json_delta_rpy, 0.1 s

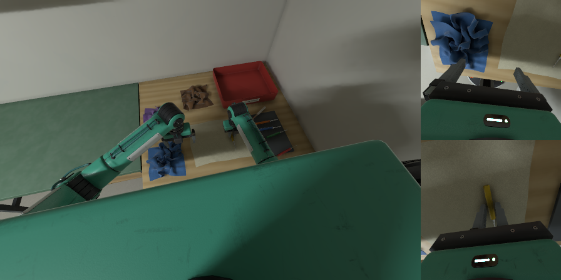R 537 -231 23, -1 0 -100, -1 -100 0, 20. L 478 46 150, -1 0 -100, 0 -100 0, 110. Base. Head -12 62. Camera 118 -14 832, 45 -10 -89, -21 -98 0

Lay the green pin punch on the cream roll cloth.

{"right": {"position": {"x": -0.3, "y": -1.8, "z": 5.7}}}
